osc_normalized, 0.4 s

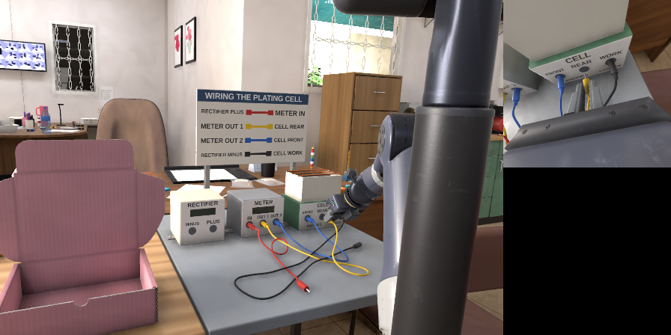R 645 -258 50, 74 3 -67, 2 -100 -2, 12. Base. Camera -258 402 396, 90 -39 -18, -39 -92 3

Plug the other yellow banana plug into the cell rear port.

[0.023, -0.001, 0.000, 0.000, 0.000, 0.000, 1.00, 0.000, 0.000, 0.000]
